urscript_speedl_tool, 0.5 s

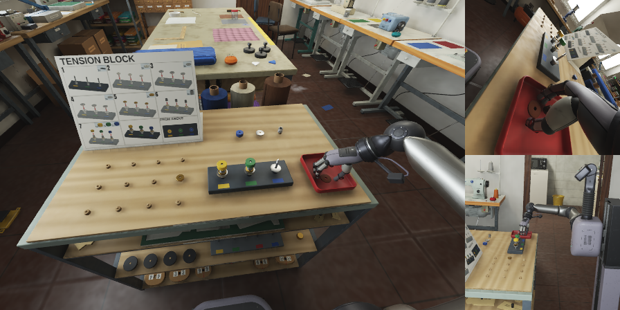R 287 446 329, -1 100 1, -95 -2 30, 39, tips 13 13 104, 20 65 106, 6 64 105, -8 34 55. Base. Head -7 47. Camera 472, 0 73 68, 100 0 0

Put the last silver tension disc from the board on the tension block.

speedl(in_tool([-0.020, 0.031, -0.052, 0.00, 0.00, 0.13]), a=5)
rq_move(129)
set_thumb([0.000, 0.000, 0.000])
set_index([0.000, 0.002, 0.000])
set_middle([0.000, 0.004, 0.000])
set_ring([0.000, 0.000, 0.000])
set_base([0.000, 0.000, 0.000])
set_head([0.00, 0.00])
